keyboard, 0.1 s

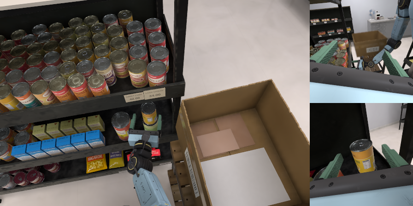R -82 777 407, 9 11 99, 100 -1 -9, 95. L -441 357 255, 100 7 3, 1 31 -95, 110. Camera 1675, -5 85 52, 100 6 0

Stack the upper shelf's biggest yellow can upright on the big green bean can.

R> a4 s18
